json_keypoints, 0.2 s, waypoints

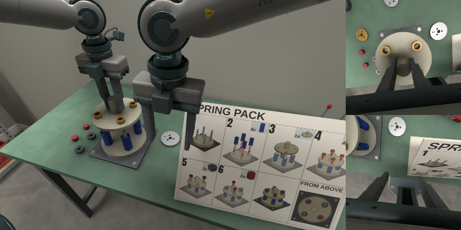R 387 113 207, 0 0 -100, 0 -100 0, 80. L 486 333 186, 0 0 -100, 1 -100 0, 34. Base. Head 17 41. Camera 136 28 522, 72 22 -66, 29 -96 0
{"right": {"points": [386.2, 113.0, 326.8, 386.4, 163.0, 206.8, 386.7, 63.0, 206.8]}, "left": {"points": [485.7, 332.9, 306.2, 485.8, 305.7, 186.3, 485.3, 359.3, 186.1]}, "base": [0.0, 0.0, 0.000], "head": [0.298, 0.721]}

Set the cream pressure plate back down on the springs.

{"right": {"points": [385.9, 113.0, 327.0, 386.1, 163.1, 207.1, 386.4, 63.0, 207.0]}, "left": {"points": [484.9, 333.4, 301.8, 484.9, 311.2, 181.9, 484.6, 354.8, 181.7]}}
